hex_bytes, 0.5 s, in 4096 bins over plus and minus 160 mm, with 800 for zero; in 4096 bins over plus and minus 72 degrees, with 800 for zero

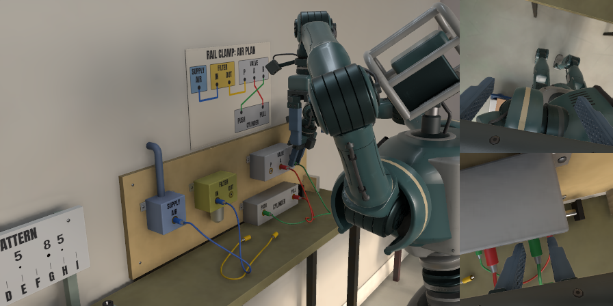R 218 490 1636, -26 94 22, 64 -1 77, 31. L 160 221 941, 0 100 0, 64 0 77, 110. Base. Camera 677, -1 27 96, 100 3 0

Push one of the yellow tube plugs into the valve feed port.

7BA7D86BF7FB80080DB8E800800800800800800000800800800
